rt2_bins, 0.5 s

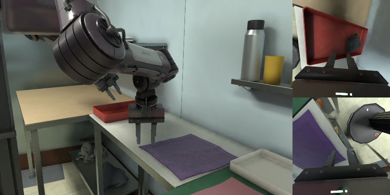R 298 -216 74, 7 12 -99, -86 52 0, 36. L 432 232 122, 56 3 -83, 83 -1 56, 35. Base. Camera -112 -790 388, 57 79 -24, 81 -58 0

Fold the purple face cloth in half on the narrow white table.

0 128 127 128 129 128 128 172 129 126 129 129 128 128 174 117 32 146
